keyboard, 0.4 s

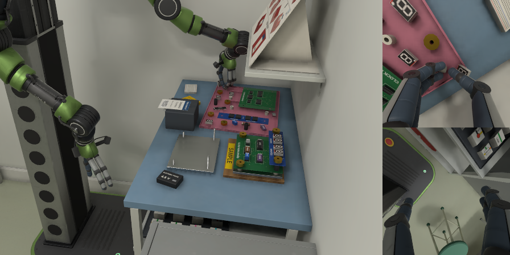R -307 781 973, 23 96 -17, 60 -28 -75, 126, tips 0 -75 146, 12 74 147, -12 74 147. L 164 673 1534, -5 100 7, -60 -9 80, 7, tips 0 13 145, 12 -10 146, -12 -12 147. Base. Camera 1503, 1 51 86, 100 -2 0

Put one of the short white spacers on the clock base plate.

L> d4 s5 z4 index 0 -3 1
